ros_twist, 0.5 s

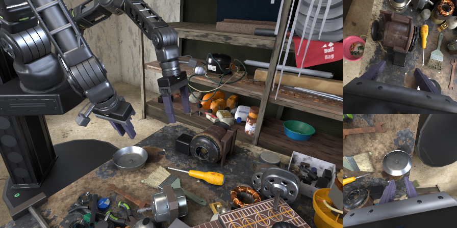R 360 -334 123, 24 41 -88, -86 50 0, 28. L 540 -255 145, 20 -17 -97, -64 -77 0, 88. Camera 439 -936 496, 9 89 -45, 100 -9 2

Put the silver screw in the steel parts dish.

finished: true
